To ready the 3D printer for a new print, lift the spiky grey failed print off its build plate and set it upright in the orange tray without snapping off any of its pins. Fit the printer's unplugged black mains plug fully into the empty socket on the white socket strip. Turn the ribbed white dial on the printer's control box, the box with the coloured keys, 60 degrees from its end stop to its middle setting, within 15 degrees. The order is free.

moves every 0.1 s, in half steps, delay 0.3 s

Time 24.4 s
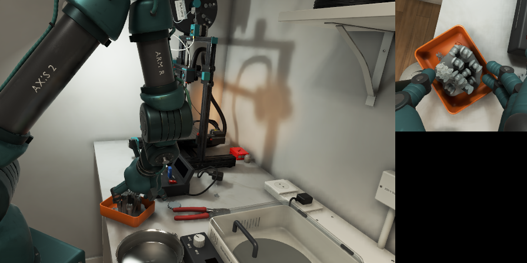C518 R463607428467582547582500558074t500451644i535595636m512544647r488543647l465594636

hold
Ri500504497l500504497
Ri500504496
Ri500504496
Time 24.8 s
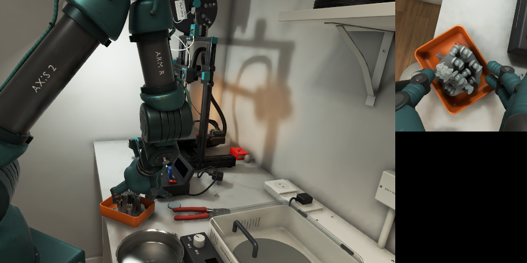C518 R463607428467582547582500558073t500453644i535598633m512544647r488544647l465599632

R502490500l500501499
R500470500i500502498
R500450500t500503500i500504496m500497500r500497500
R500432502498502500500t500507500m500493500r500493500
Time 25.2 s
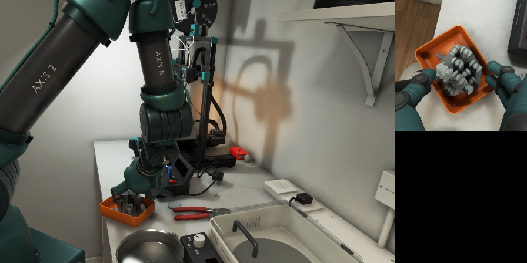C518 R463606428467582547582500558072t500453644i535598633m512544647r488544647l465603629

R502432511492510498500t500510500m500490500r500490500
R505448522482524498500t500512500m500488500r500488500
R508464535473536500500t500512500m500488500r500488500
R509472541467544500500t500511500m500495500r500495500
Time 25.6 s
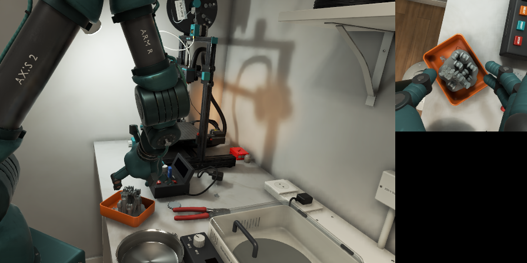C518 R463592429471584545585501553060t500459644i535598634m512537647r488537647l465603629

R511472548461550499500t500505500m500495500r500495500
R514470553459556498500t500505500m500497500
R513468557460560496500t500502499m500497499r500497499
R513470557460562496500t500506499i500503497m500495499r500495499l500496503
